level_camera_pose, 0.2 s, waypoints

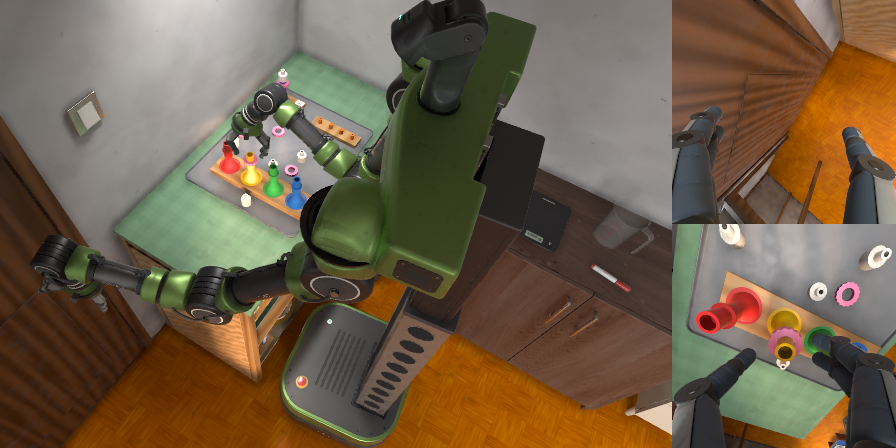R -163 1172 1004, 0 100 0, 100 0 2, 61, tips 0 -40 145, 12 38 147, -12 39 147. L -551 1180 498, -47 88 9, 86 48 -17, 126, tips 0 75 145, 12 -74 147, -12 -74 147. Base. Camera 1325, 8 84 54, 100 -9 0
R459793501500600500600500502061t500500500i500500500m500500500 L362795374453588509586548483126t500500500i500500500m500500500 B500500500

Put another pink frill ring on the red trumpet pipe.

R458787507500600500600500505063t500499500i500501500m500501500
